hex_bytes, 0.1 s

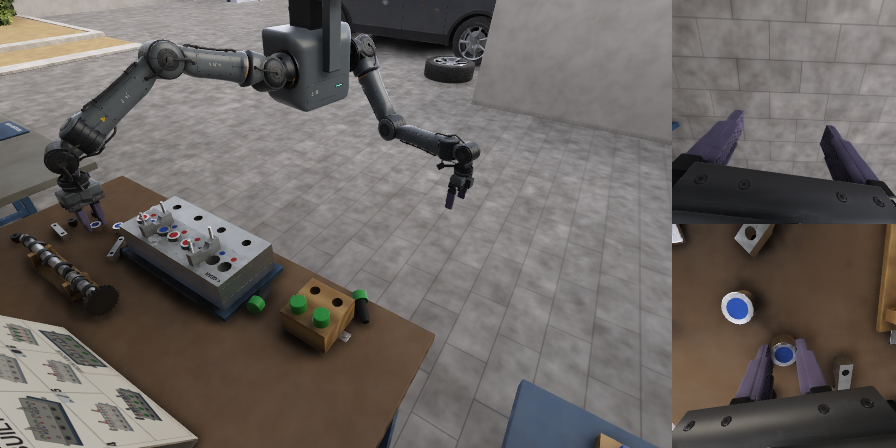R -686 636 816, 0 100 0, -56 -1 -83, 30. L 487 794 1191, 0 100 0, 67 0 74, 94. Base. Camera 1526, 1 61 79, 100 -1 0

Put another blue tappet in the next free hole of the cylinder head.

8088067E7800800800FFF800800800800800800000800800800
